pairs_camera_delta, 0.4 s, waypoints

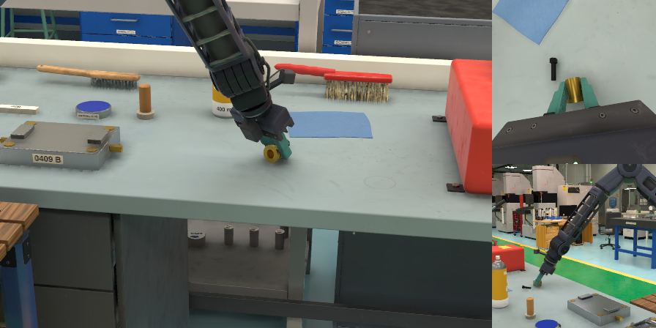R 64 -28 1617, 36 62 70, 73 28 -62, 26. Camera 638, 1 -92 -40

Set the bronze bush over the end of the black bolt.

position x=-25 y=-36 z=-13 rotation rx=+0.2 ry=+8.6 rz=+3.7 grip=-26
